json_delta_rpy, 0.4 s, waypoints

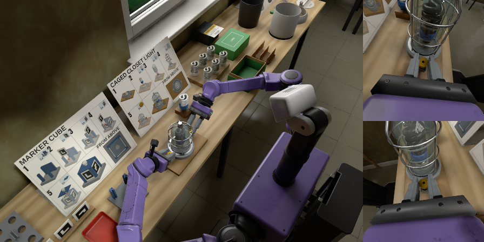R 498 -133 71, -3 84 -54, 100 4 0, 24. L 492 27 71, 3 -84 -54, -100 -4 0, 25. Base. Camera 28 540 1153, 38 -49 -78, -79 -61 -1

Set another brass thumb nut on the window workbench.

{"right": {"position": {"x": -24.6, "y": -10.1, "z": 7.0}, "rotation": {"roll": 0.0, "pitch": 0.0, "yaw": 0.1}, "grip": 0.00}, "left": {"position": {"x": -25.9, "y": 7.9, "z": 7.6}, "grip": 0.00}, "base": {"forward": -0.2, "left": 0.0, "turn_left": 0.0}}
